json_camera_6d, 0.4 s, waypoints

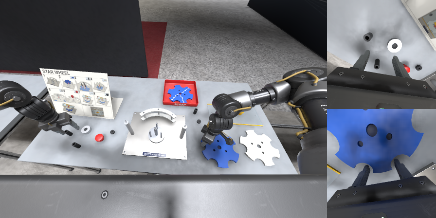R 243 176 637, 0 58 81, -56 67 -48, 70. L -523 117 609, 0 59 81, 92 -32 22, 64. Base. Head 0 54. Camera 639, 0 -58 -81
{"right": {"position": [0.243, 0.176, 0.637], "rotation": [0.827, 0.456, -0.328, -0.562, 0.672, -0.483], "gripper": 0.070}, "left": {"position": [-0.523, 0.117, 0.609], "rotation": [-0.388, -0.746, 0.542, 0.922, -0.316, 0.224], "gripper": 0.064}, "base": [0.000, 0.000, 0.000], "head": [-0.001, 0.948]}

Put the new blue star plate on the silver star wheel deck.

{"right": {"position": [0.243, 0.175, 0.637], "rotation": [0.828, 0.456, -0.327, -0.561, 0.672, -0.482], "gripper": 0.070}, "left": {"position": [-0.583, 0.116, 0.627], "rotation": [0.074, -0.810, 0.582, 0.997, 0.061, -0.043], "gripper": 0.064}, "base": [0.000, 0.000, 0.000], "head": [-0.001, 0.948]}
